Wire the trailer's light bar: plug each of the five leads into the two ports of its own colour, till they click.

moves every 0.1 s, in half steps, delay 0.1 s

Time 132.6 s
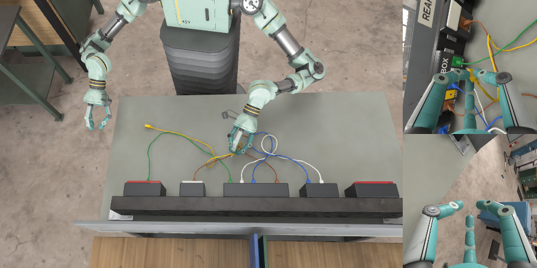C565 R373750379478563426408461494029t500477647i519511647m480511647e357748475 L516762349464554424434543561009t500515646i507496644m487493646e594749433

L613510449498448502500
L597522442498452502500
L575532440498456500500
L549536446500466500500
L527532459500476500500t500495498i499501499m505506497
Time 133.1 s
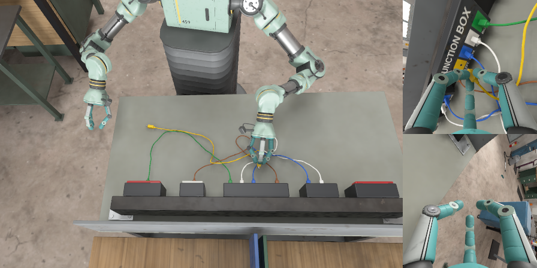C565 R374750379478563426408461494029t500477647i519511647m480511647e357748475 L537765338491553416417543536009t500515646i507496644m487493646e591753434

L513522471t500496498i501500500m503506497
L505512485m503505498
L501504494
Lm504505498
hold
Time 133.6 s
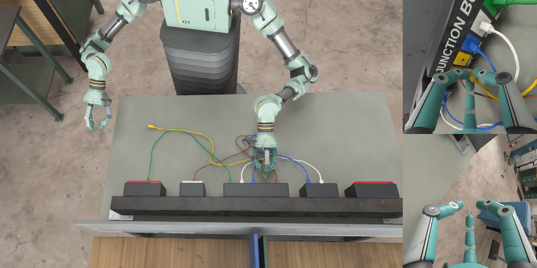C565 R373750379478563426408461494029t500477647i519511647m480511647e357748475 L539770333497553415414543529010t500515646i508496644m486493647e588755432

hold
hold
hold
L496498503
hold
hold
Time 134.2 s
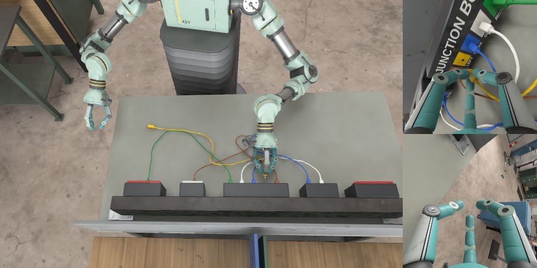C565 R373750379478563426408461494029t500477647i519511647m480511647e357748475 L539770333497553415414543529010t500515646i508496644m486493647e588756432

L498496502
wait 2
Lt500497499m505505497
L501498494
L501498482504498499500
L501500471508498499500
